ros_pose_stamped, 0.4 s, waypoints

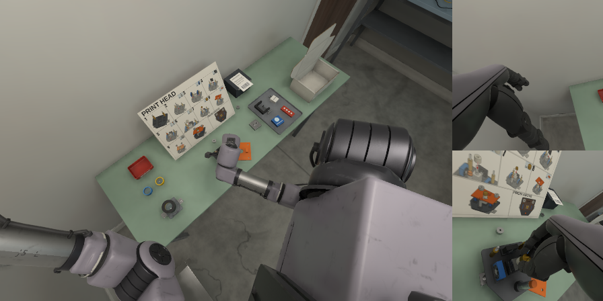R 318 -364 946, 0 1 -100, 33 -94 -1, 10, tips 15 33 124, 21 57 125, 5 59 125, -12 43 56, -28 41 51. L 607 140 1349, 0 0 -100, -100 0 0, 96, tips 15 12 123, 26 -105 124, 5 -106 125, -16 -106 122, -40 -102 103. Base. Head -66 68. Camera 183 -52 1764, 15 -34 -93, -92 -40 0
right_pose: {position: {x: 0.3179, y: -0.3643, z: 0.9457}, orientation: {x: -0.986, y: -0.166, z: -0.003, w: 0.006}}
right_gripper: {position: 0.0102}
right_thumb: {thumb_x: 0.0147, thumb_y: 0.0328, thumb_z: 0.1241}
right_index: {index_x: 0.0214, index_y: 0.0574, index_z: 0.1250}
right_middle: {middle_x: 0.0050, middle_y: 0.0586, middle_z: 0.1250}
right_ring: {ring_x: -0.0118, ring_y: 0.0426, ring_z: 0.0556}
right_little: {little_x: -0.0278, little_y: 0.0405, little_z: 0.0507}
left_pose: {position: {x: 0.6065, y: 0.1404, z: 1.3491}, orientation: {x: -0.707, y: 0.707, z: 0.000, w: 0.000}}
left_gripper: {position: 0.0960}
left_thumb: {thumb_x: 0.0150, thumb_y: 0.0120, thumb_z: 0.1231}
left_index: {index_x: 0.0259, index_y: -0.1054, index_z: 0.1244}
left_middle: {middle_x: 0.0050, middle_y: -0.1062, middle_z: 0.1253}
left_ring: {ring_x: -0.0161, ring_y: -0.1064, ring_z: 0.1217}
left_little: {little_x: -0.0397, little_y: -0.1020, little_z: 0.1032}
base: {forward: 0.0000, left: 0.0000, turn_left: 0.000}
head: {pan: -1.158, tilt: 1.185}

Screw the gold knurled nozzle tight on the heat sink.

right_pose: {position: {x: 0.3172, y: -0.3651, z: 0.9453}, orientation: {x: -0.967, y: 0.253, z: 0.001, w: 0.001}}
right_gripper: {position: 0.0000}
right_thumb: {thumb_x: 0.0164, thumb_y: 0.0486, thumb_z: 0.1190}
right_index: {index_x: 0.0204, index_y: 0.0498, index_z: 0.1222}
right_middle: {middle_x: 0.0050, middle_y: 0.0500, middle_z: 0.1213}
right_ring: {ring_x: -0.0115, ring_y: 0.0417, ring_z: 0.0562}
right_little: {little_x: -0.0276, little_y: 0.0406, little_z: 0.0506}
left_pose: {position: {x: 0.6065, y: 0.1403, z: 1.3491}, orientation: {x: -0.707, y: 0.707, z: 0.000, w: 0.000}}
base: {forward: -0.0001, left: -0.0001, turn_left: 0.000}
